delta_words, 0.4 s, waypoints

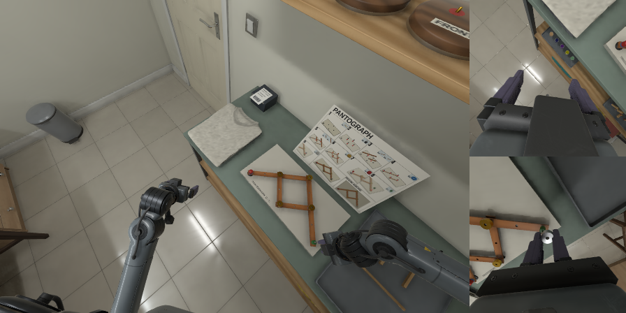R 338 749 -19, 0 100 0, 19 0 -98, 22. L -207 703 201, 9 88 46, 98 2 -22, 94. Base. Camera 860, 0 90 43, 100 0 0

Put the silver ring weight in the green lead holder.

R left 17 away 13 cw 2 close 9 L right 1 tipnear 1 B500500500
